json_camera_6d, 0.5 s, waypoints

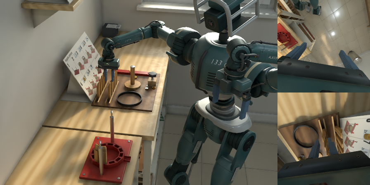R -165 -77 2059, 0 85 52, -99 -9 14, 28. L 302 48 1228, -1 85 52, 59 43 -69, 110. Base. Camera 1158, 1 -85 -52
{"right": {"position": [-0.165, -0.077, 2.059], "rotation": [-0.165, 0.513, -0.842, -0.986, -0.090, 0.138], "gripper": 0.028}, "left": {"position": [0.302, 0.048, 1.228], "rotation": [0.809, -0.298, 0.507, 0.588, 0.428, -0.687], "gripper": 0.110}, "base": [0.000, 0.000, 0.000]}

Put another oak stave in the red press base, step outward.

{"right": {"position": [-0.166, -0.035, 2.085], "rotation": [-0.164, 0.508, -0.846, -0.986, -0.116, 0.122], "gripper": 0.028}, "left": {"position": [0.302, 0.049, 1.228], "rotation": [0.809, -0.299, 0.507, 0.588, 0.427, -0.687], "gripper": 0.110}, "base": [0.000, 0.000, 0.000]}
